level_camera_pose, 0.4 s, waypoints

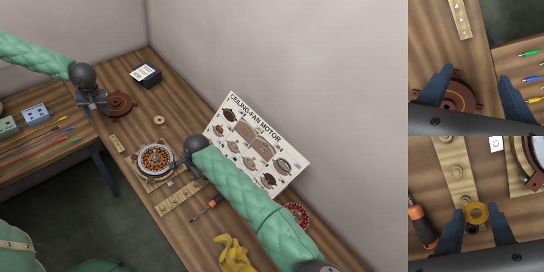R 47 886 422, 0 100 0, -62 0 78, 33. L -358 828 649, 0 100 -1, -98 0 -18, 62. Base. Camera 1801, 9 82 56, 99 -10 0
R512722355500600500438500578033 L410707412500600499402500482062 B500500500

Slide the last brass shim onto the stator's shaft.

R485705370500600500438500578027 L413710449500600500401500487062
